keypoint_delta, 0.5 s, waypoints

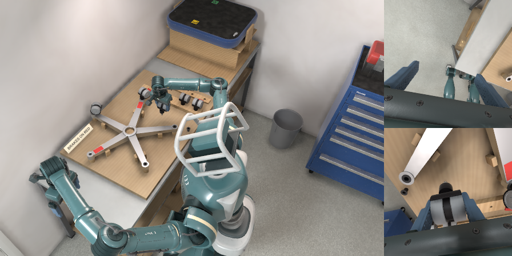R -98 1312 1270, 10 98 18, -88 0 48, 52. L -401 1107 588, 0 100 0, 31 0 95, 110. Base. Camera 1476, 3 76 65, 100 -5 0

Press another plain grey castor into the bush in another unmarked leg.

R460500312494500507511501497 L500500500 B500500500
